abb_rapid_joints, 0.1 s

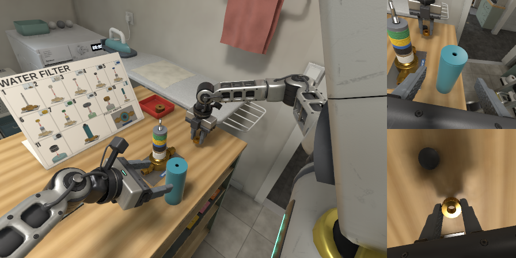R joints 92 68 -106 96 -91 76 -60, 436 -378 44, 0 0 -100, -100 4 0, 30. L joints 93 33 -105 103 -34 35 -69, 382 -66 162, -21 -84 -50, -97 23 1, 84. Torso joints 429. Base. Camera 171 179 584, 36 -69 -63, -83 -54 13
T_ROB_R: MoveAbsJ [92.0,67.9,-105.8,95.8,-90.6,76.1,-60.0], vmax, fine, tool0;
T_ROB_R: g_MoveTo 30.5;
T_ROB_L: MoveAbsJ [93.3,32.6,-104.8,103.2,-33.6,35.0,-69.0], vmax, fine, tool0;
T_ROB_L: g_MoveTo 84.1;
Set_torso [429.3];
Set_base [0.0,0.0,0.0];

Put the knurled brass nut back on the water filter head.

T_ROB_R: MoveAbsJ [96.8,67.2,-102.3,97.5,-88.1,83.7,-67.7], vmax, fine, tool0;
T_ROB_R: g_MoveTo 0.0;
Set_base [-0.3,-0.1,0.0];
